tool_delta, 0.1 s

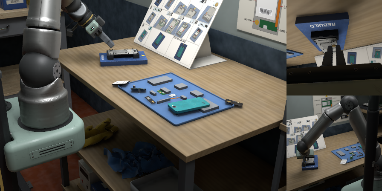R -130 463 1504, 66 75 9, -14 0 99, 8. Camera 531, 0 42 91, 100 0 0

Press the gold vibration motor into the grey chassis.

R503499505500500500497
